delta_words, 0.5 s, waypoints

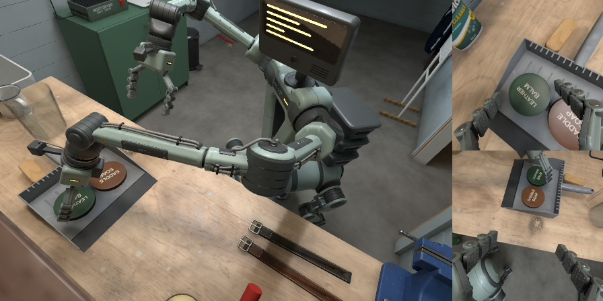R -192 463 558, -24 89 -38, -84 0 54, 116. L -350 561 317, -47 88 -8, -18 0 98, 106. Camera 601, 5 75 66, 100 -7 0

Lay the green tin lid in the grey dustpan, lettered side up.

R right 0 L right 49 up 94 away 9 tipaway 0 open 10
